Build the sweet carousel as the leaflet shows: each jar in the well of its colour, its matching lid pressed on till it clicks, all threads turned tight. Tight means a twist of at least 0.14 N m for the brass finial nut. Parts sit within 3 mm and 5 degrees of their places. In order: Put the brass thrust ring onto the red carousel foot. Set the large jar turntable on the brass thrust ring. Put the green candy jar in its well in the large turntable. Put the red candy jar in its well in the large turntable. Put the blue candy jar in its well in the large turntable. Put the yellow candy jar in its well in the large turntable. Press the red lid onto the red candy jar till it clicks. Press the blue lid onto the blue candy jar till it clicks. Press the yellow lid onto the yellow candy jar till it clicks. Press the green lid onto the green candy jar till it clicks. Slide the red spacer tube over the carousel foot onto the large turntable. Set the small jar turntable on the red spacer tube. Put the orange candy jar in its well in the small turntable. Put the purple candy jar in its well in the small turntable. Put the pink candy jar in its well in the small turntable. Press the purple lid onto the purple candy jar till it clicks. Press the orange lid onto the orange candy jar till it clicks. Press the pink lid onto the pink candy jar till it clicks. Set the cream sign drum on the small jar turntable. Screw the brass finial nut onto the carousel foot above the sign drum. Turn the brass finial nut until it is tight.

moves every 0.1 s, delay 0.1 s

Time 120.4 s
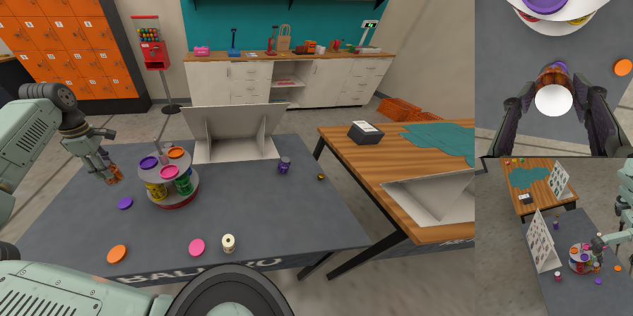C542 R389598345500600500533500406055e413557258

R518469544500491500500
R520469541501492501500
R524468539501491501500
R527469534501491501500
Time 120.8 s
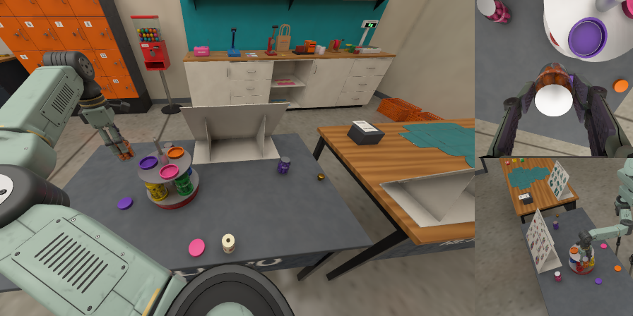C542 R397585363500600500545500411055e420551278

R534469528500491500500
R540469521500491500500
R545472510500492500500
R548476501500493500500
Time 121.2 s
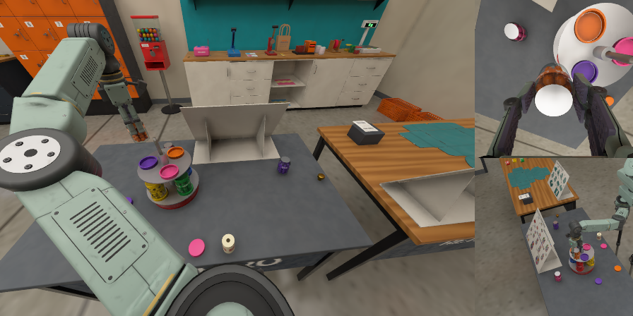C542 R411573374500600500557500418055e430544291

R551484494500494500500
R551495491500494500500
R542516491500495499500
R532534493500496499500
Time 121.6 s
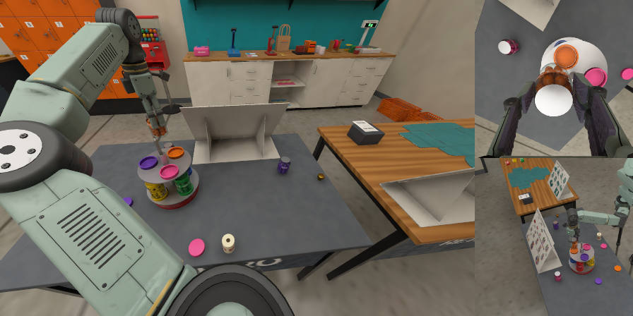C542 R432568372498600500564501423055e431540288

R518541496
R508535498
R501521499
R500508499500500499500
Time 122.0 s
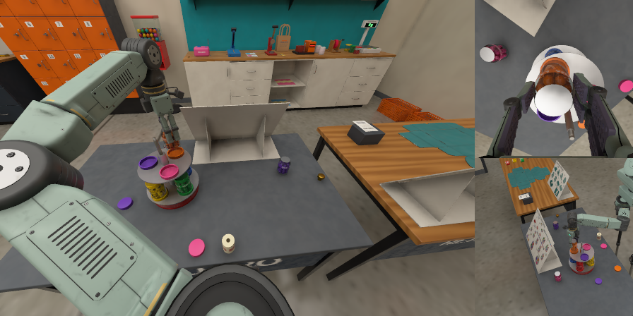C542 R439583370499600500566501425055e426545284

hold
R500499500
R500500500
R500504500
R501509499
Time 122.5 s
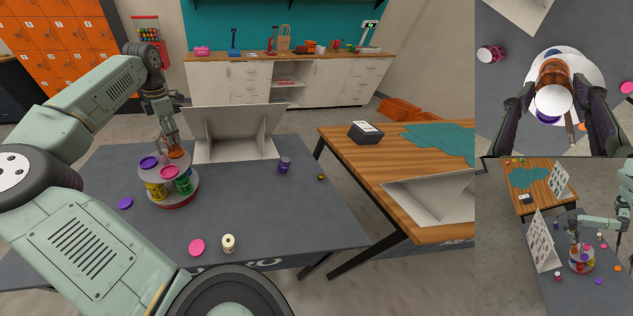C542 R439583370500600500566500425055e425546284

R501510500
R500510500
R500508500
R500508499
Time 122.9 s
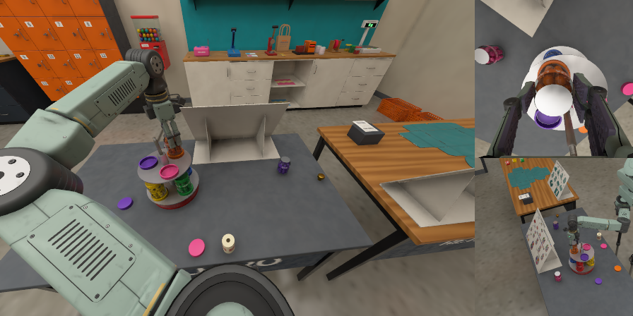C542 R439587370500600500566500425055e424548284

R500505500
hold
hold
hold
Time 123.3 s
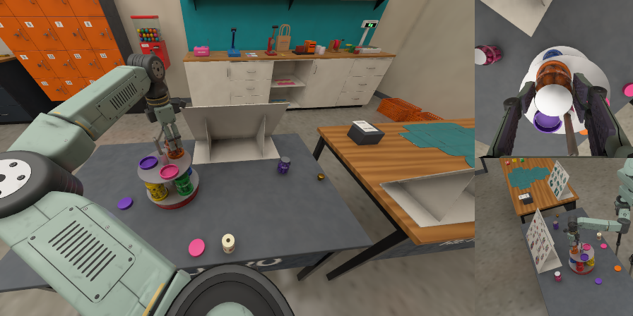C542 R439589370500600500566500425055e424549283

R500500500500500500514
hold
hold
hold
hold
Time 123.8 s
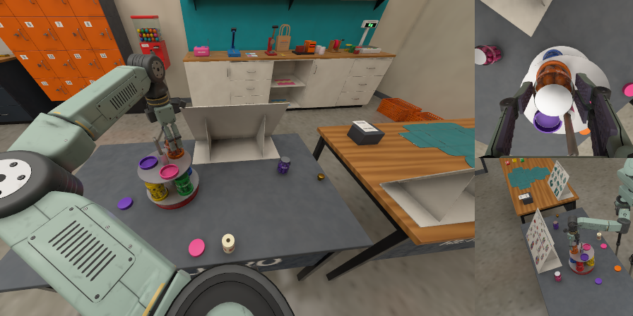C542 R439589370500600500566500425065e424549284

hold
R500491500
R500476500
R508467501
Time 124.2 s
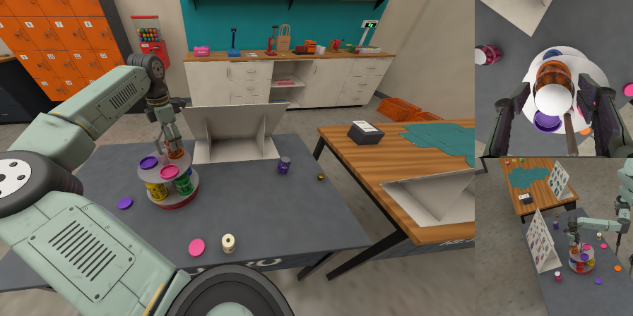C542 R439588370500600500566500425069e424548284

R522468502500501500500
R538481505500502500500
R548496506500502500500
R553508507500503500500
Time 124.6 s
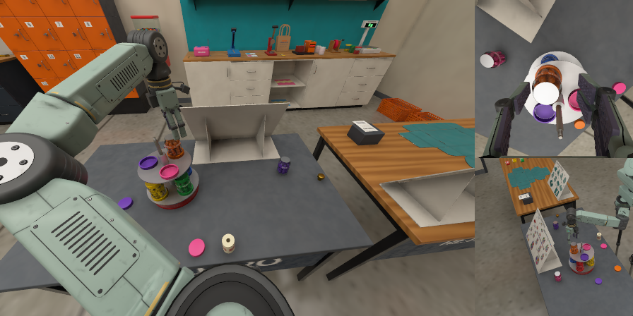C542 R447577371500600500565500424069e428542287

R552514507500503500500
R552517506500503500500
R552518506500502500500
R552518507500502500500
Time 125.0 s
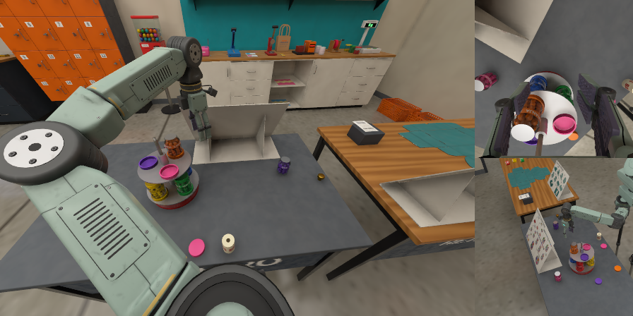C542 R469581374499600500562501421069e433543294

R553518507500503499500
R552518506500503499500
R552517506500503499500
R552517507500503500500
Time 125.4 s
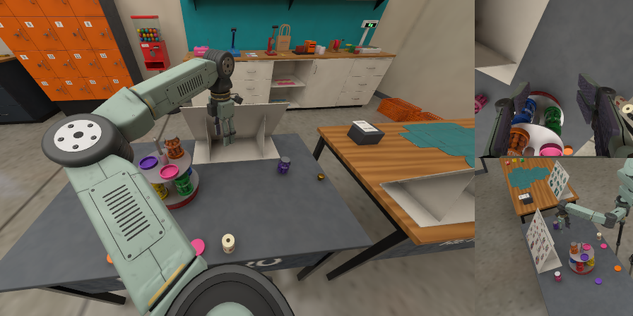C542 R490589377500600500559500419069e440544303

R552518507
R552518507501502500500
R551518506501503499500
R552517507500503499500
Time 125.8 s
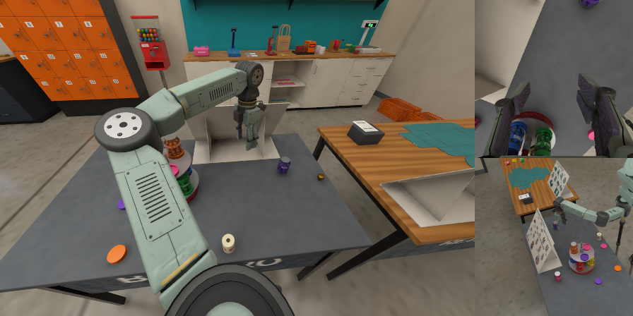C542 R512596380499600500556500417069e451547314

R552518507500503500500
R552519507500503500500
R551519506
R550520506501502499500
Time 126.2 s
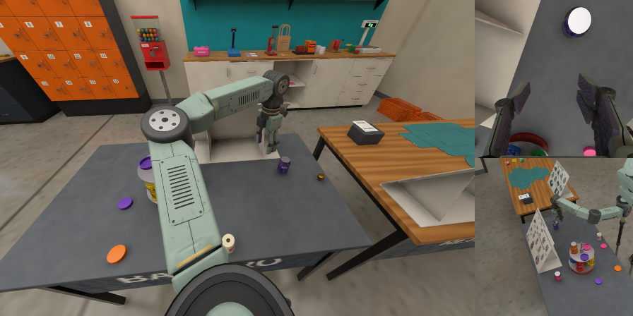C542 R533604382499600500552500415069e465550324

R550523506501503499500
R543526505
R532526504501502500500
R518520503
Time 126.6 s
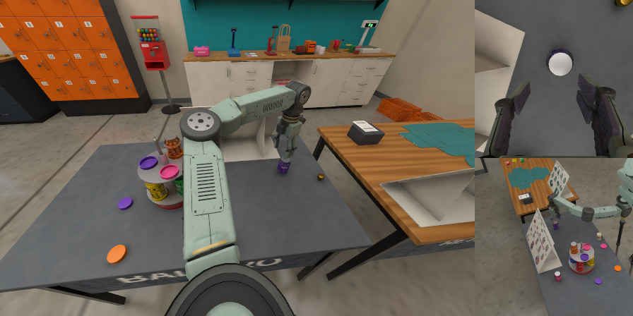C542 R553613385500600500550500413069e481556330

R507509501
hold
hold
hold
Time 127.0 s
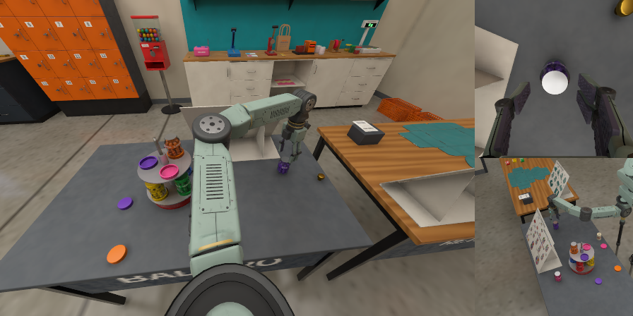C542 R558618386500600500549501413069e485558332

R500509499
R500518499499500500500
R500527499
R501526499
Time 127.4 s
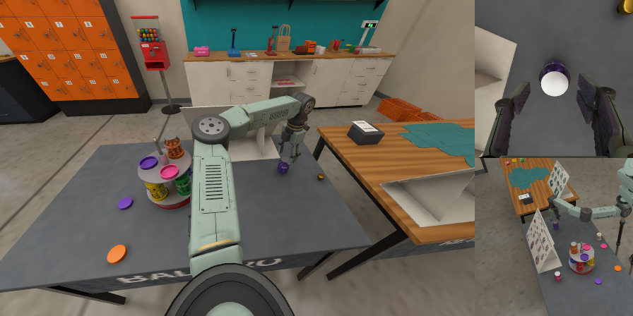C542 R557622385500600500549500413069e484560332

R500523499
R500516500501500499460
R500510500500500499460
R500504500500500500460
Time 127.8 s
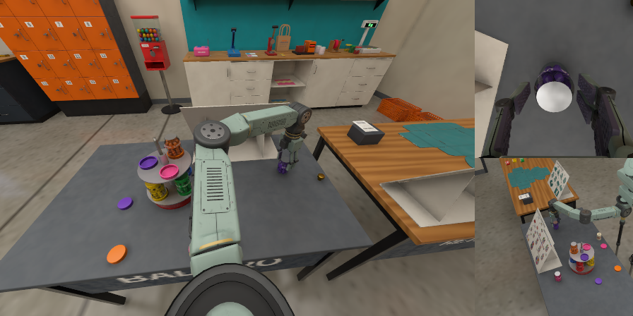C542 R558631385500600500549500413067e484564333

R500500500500500500460
R500500500500500500490
R500500500500500500490
R500500500500500500490
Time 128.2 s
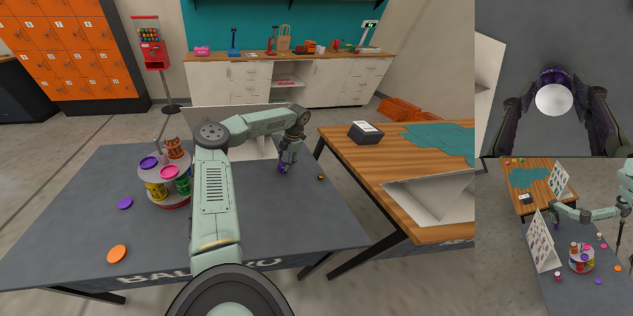C542 R558632385500600500549500413055e484565333

hold
R499497500
R496483499
R491468498
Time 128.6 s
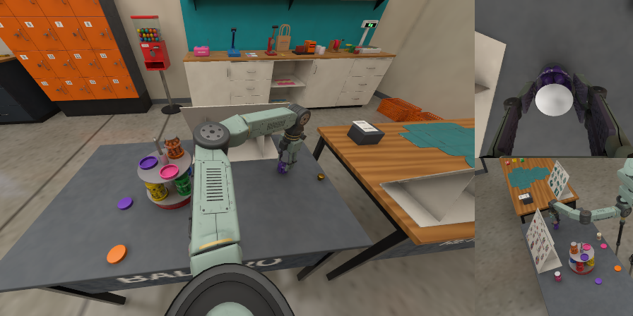C542 R557632385500600500549500413054e484565333

R477460495
R463460493
R454463491
R451466490
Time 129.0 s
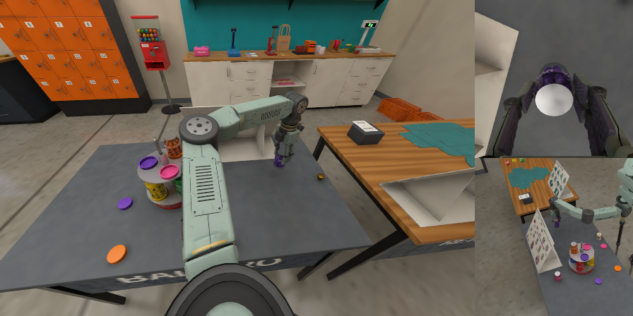C542 R549618383500600500549500413054e476557329

R450467490
R451468490
R451468490
R450468490
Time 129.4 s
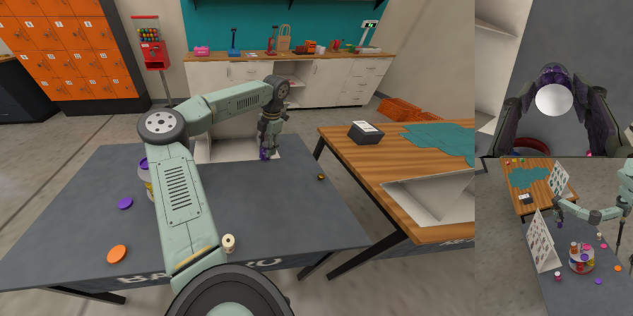C542 R529604379501600500549500413054e460550321

R450468490
R451468490
R450468490
R450468489
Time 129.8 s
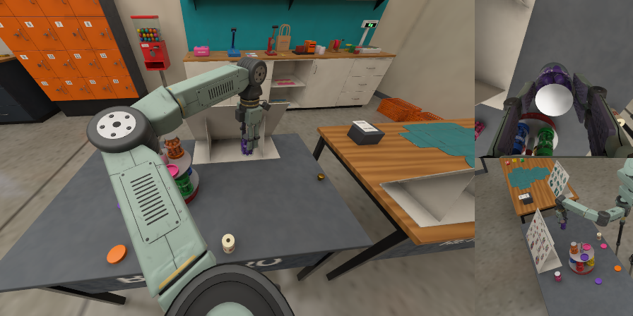C542 R509591375501600500549500413054e447544310

R451468490
R450467490
R451469490
R450469490
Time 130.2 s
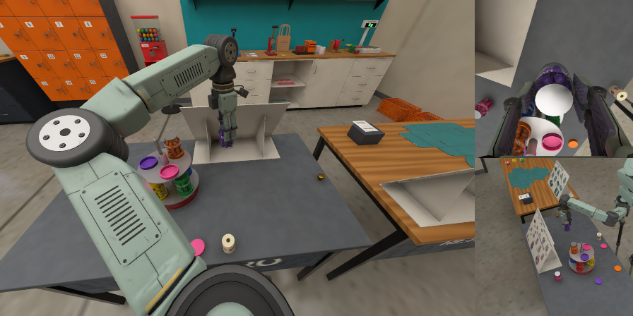C542 R488578370501600500549500413054e438540299

R450469490
R449470490
R449472490
R447474489
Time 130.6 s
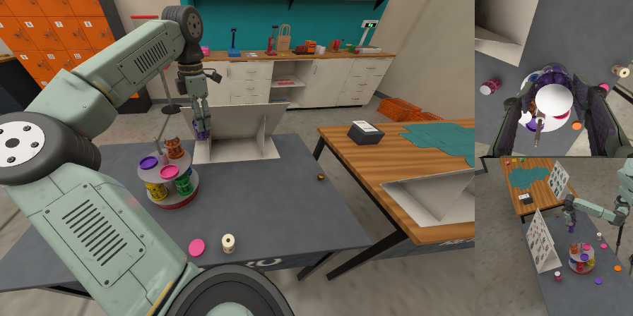C542 R468565366501600500549500413054e433537289

R447476489
R445478489
R445481489e498490484
R445485488e500487483
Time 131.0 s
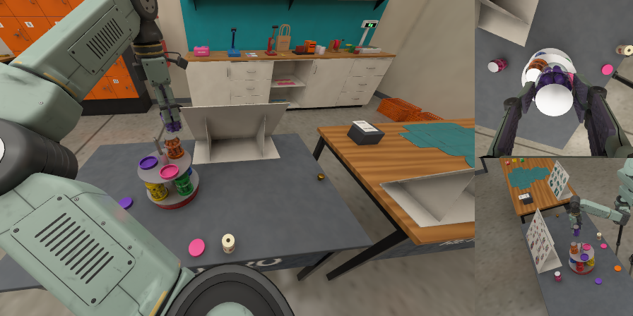C542 R446555362501600500549500413054e430535283

R445492488e499491485
R446503489e495500488
R460525493e487511487
R477545496
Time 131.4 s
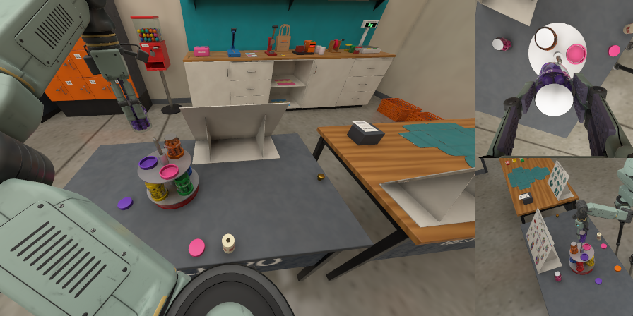C542 R423552357501600500549500413054e429532277

R491558498
R497557499
R500551500
R501539500
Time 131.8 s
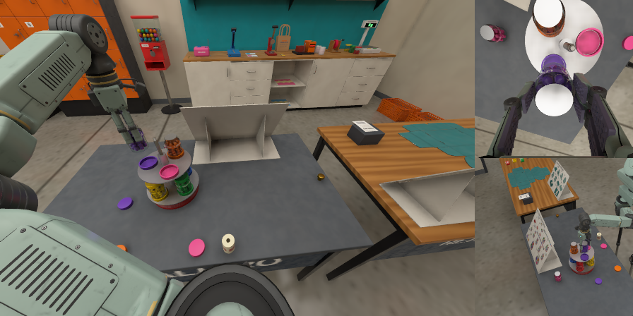C542 R417573355500600500549500413054e421542270

R501521500
R500507500
R500499500
hold
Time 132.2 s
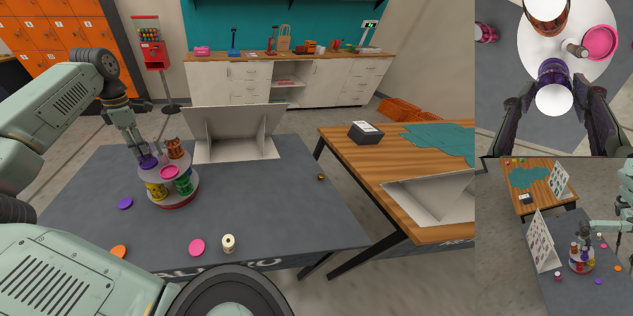C542 R417584355500600500549500413054e418547268

R500500500
R500506500
R500512501
R500514501
R500512500
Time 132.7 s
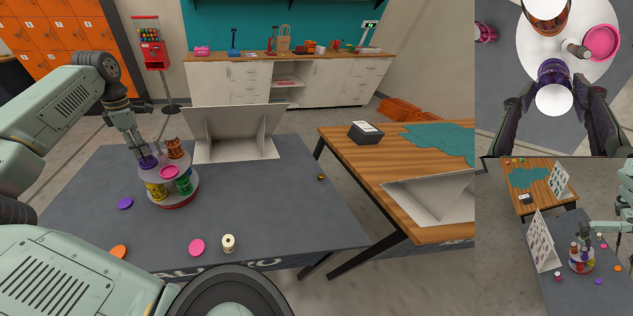C542 R417586356500600500549500413054e418548268

R500507500
hold
hold
hold
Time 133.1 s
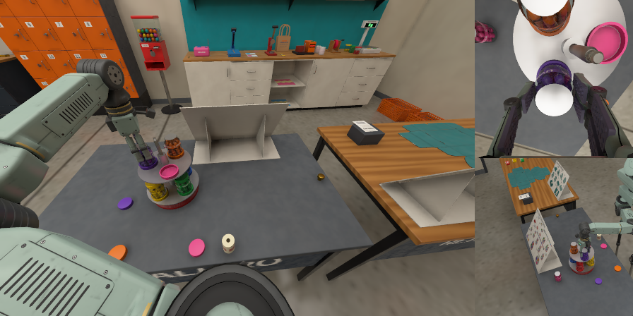C542 R417590356500600500549500413054e417550268

R500500500500500500514
hold
hold
hold
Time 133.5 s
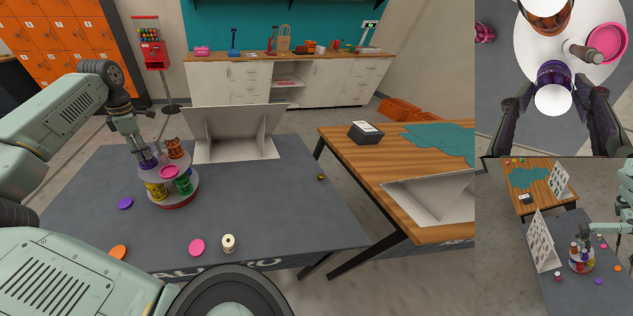C542 R417590356500600500549500413062e417550268

hold
hold
R500494500
R500483500
R500471500
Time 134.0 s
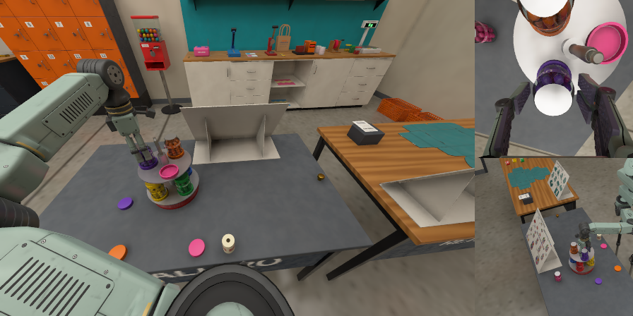C542 R417589356500600500549500413069e417549268

R500462500
R500462500
R501469500
R500480500
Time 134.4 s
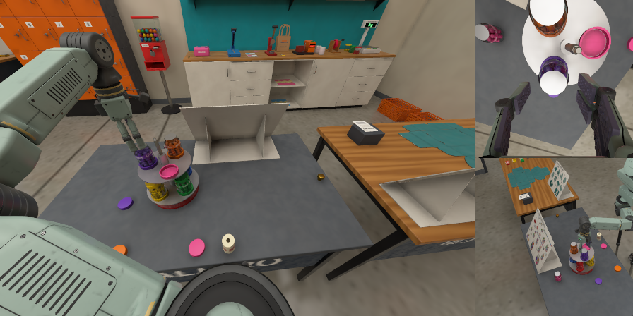C542 R417575356500600500549500413069e421543270

hold
R500498500
hold
hold
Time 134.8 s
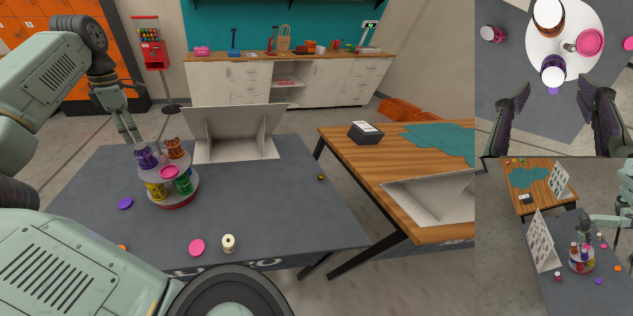C542 R417570356500600500549500413069e422541271

B502499504
B508495515
B518489532
B528483549
B535480560
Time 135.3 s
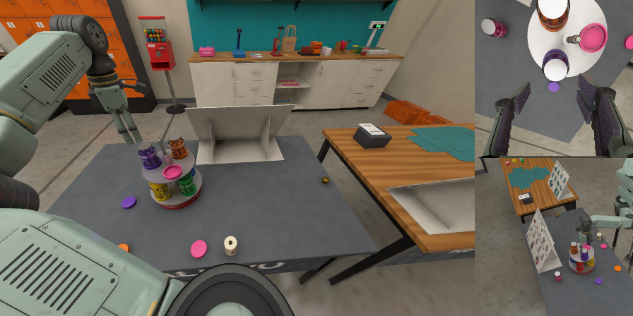C542 R417570356500600500549500413069e422541272

B539478567
B540478569
B537479565
B533481558
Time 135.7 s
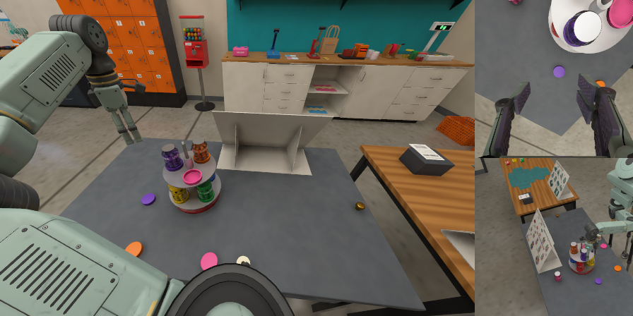C542 R417570356500600500549500413069e422541271

B525485544
B516490529
hold
hold
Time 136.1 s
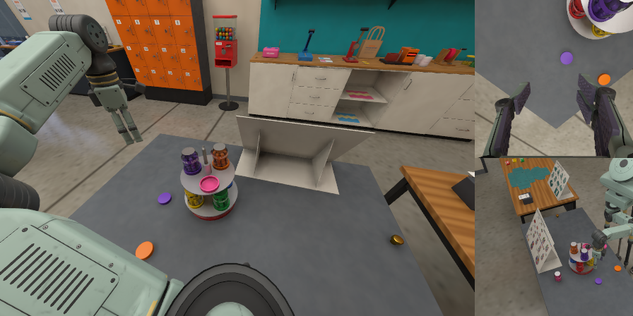C543 R417570356500600500549499413069e422541271

B497503494
B493506486
B493507484
hold
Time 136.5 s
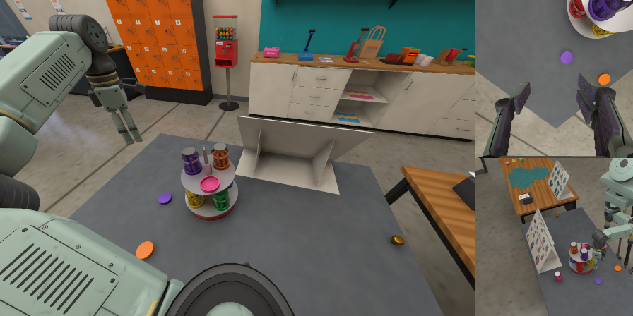C543 R417570356500600500549499413069e422541271

hold
hold
hold
hold
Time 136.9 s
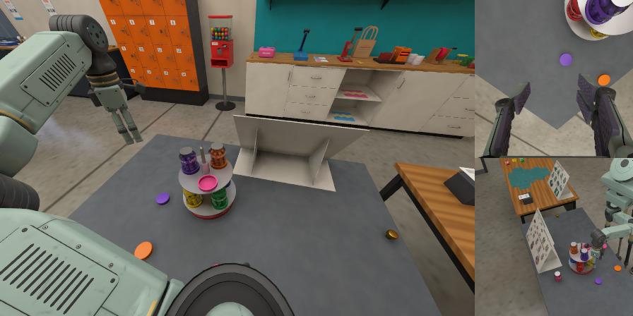C543 R417570356500600500549500413069e422541271

hold
hold
hold
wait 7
B499501497
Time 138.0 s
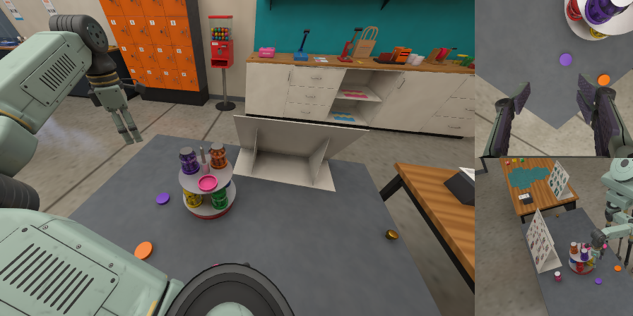C542 R417570356500600500549500413069e422541271

B497502494
B495503491
B495503493
B501500502
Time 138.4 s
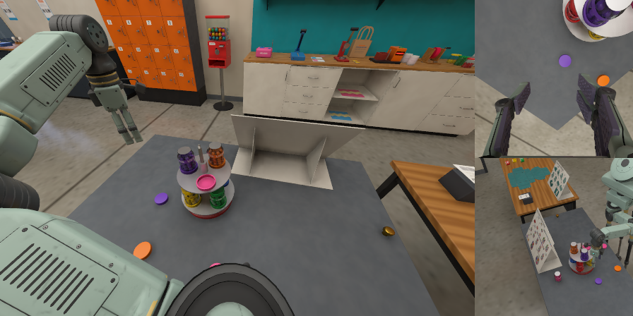C542 R417570356500600500549500413069e422541271

B504502505
B504507502
B502516497
B502523496
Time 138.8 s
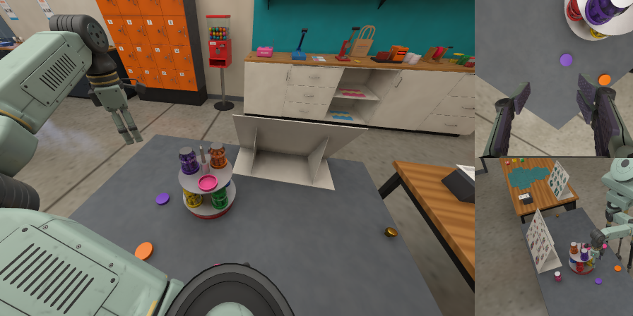C543 R417570356500600500549500413069e423541271

B502529496
B503533495
B503537495
B504540494
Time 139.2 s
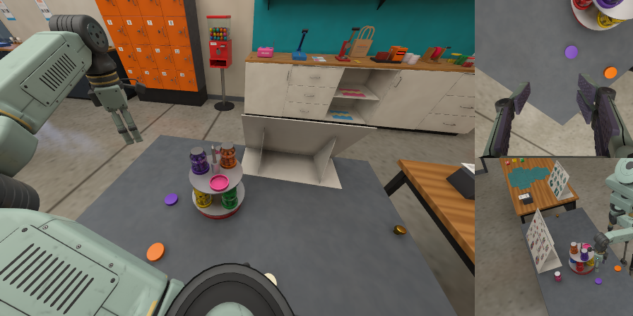C542 R417570356500600500549500413069e424541271

B504543494
B504543494
B504543494
B504542493
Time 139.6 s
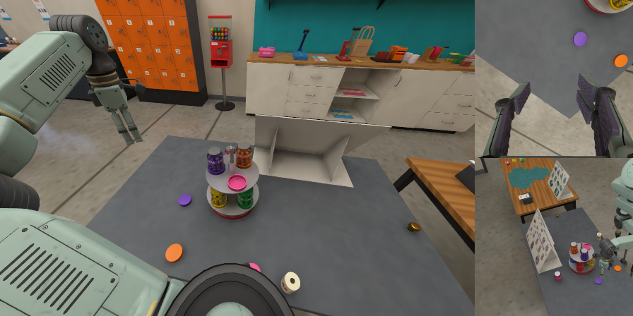C542 R417570356500600500549500413069e424541271

B504541494
B503538495
B503535495
B503530495
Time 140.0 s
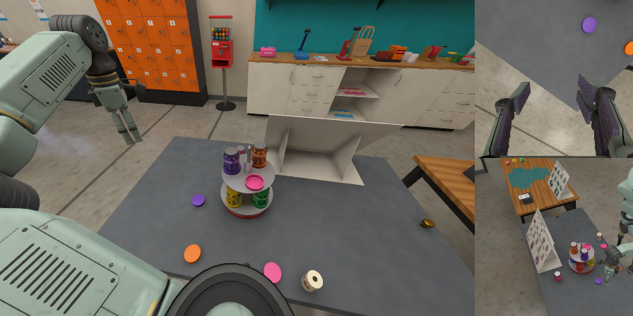C542 R417570356500600500549500413069e424541271

B503525496
B502519497
B501512498
B500505499
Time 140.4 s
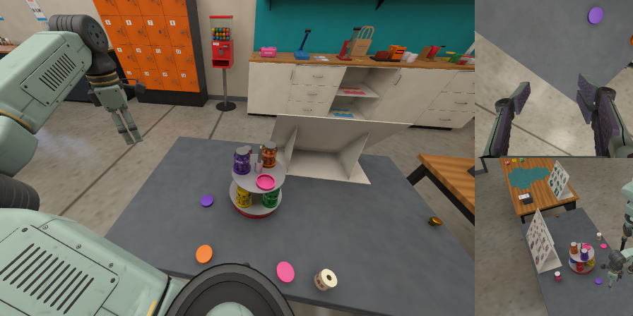C542 R417570356500600500549500413069e423541271

hold
hold
hold
hold
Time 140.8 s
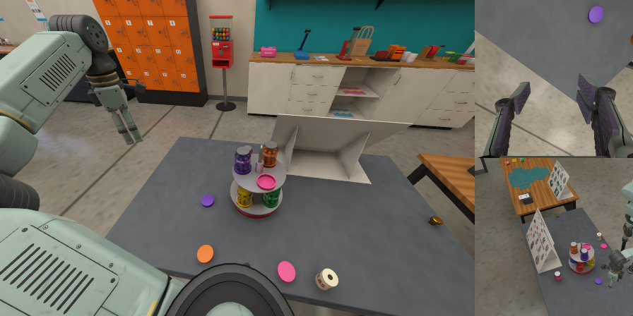C542 R417570356500600500549500413069e422541271

R513505507
R528510514
R540516520
R544519522500499500500
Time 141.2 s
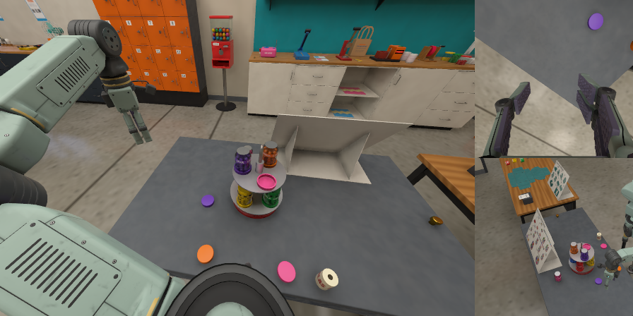C542 R424573359500600500549500413069e423541273

R547520524
R548521525500499500500
R548521524
R547520524
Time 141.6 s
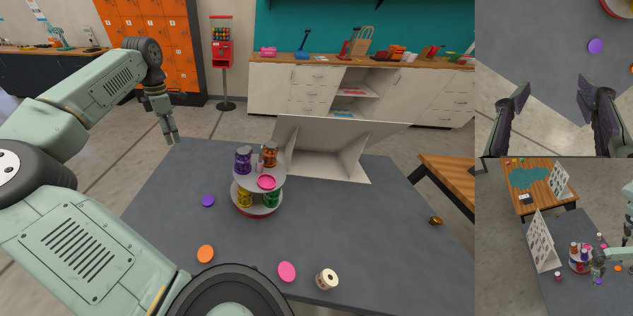C542 R443581369500600499550500413069e426543283

R546519524500499499500
R547520524
R548521524501499500500
R547520524501499500500
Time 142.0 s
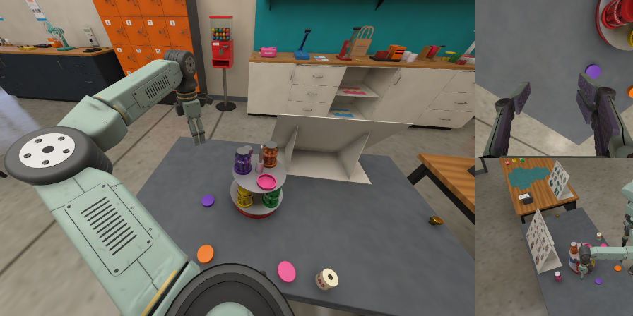C542 R463590379500600499551499414069e432546295

R546520524
R546520523
R547521523
R546520524501499500500
